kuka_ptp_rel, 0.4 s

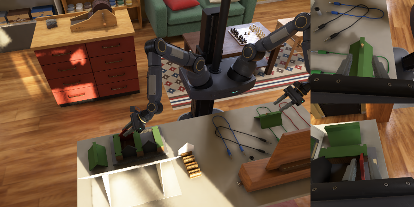R joints 61 34 25 94 73 -54 119, 379 -688 91, 1 -78 -63, -100 -1 0, 26. L joints 15 30 -4 103 31 60 53, 436 185 115, -1 -72 -69, -100 1 0, 46. Torso joints 485. Base. Camera 1259 -672 1148, -70 13 -70, 22 98 -4

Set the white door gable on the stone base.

R: PTP_REL {A1 -0.74, A2 -2.26, A3 0.56, A4 1.79, A5 1.67, A6 -1.01, A7 -0.43}
